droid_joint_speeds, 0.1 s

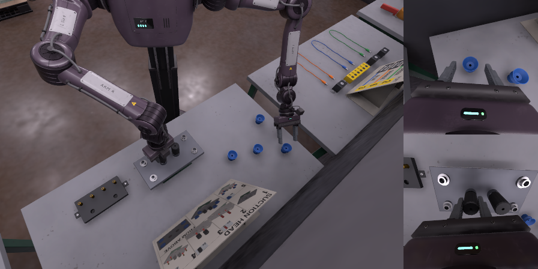R joints 85 9 -107 73 -71 1 117, 510 -18 136, 0 0 -100, -61 79 0, 33. L joints 61 84 -123 82 21 -3 -82, 459 577 73, 76 8 -65, 11 -99 0, 68. Torso joints 890. Base. Camera 843 54 923, -47 12 -88, 13 99 6

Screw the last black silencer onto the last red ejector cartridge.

[-0.24, 0.06, 0.40, -0.12, -0.27, -0.29, 1.88, 0.59, 0.01, 0.02, 0.01, 0.02, -0.02, 0.00, -0.01, 0.38, -0.004, 0.000, 0.000, 0.00]
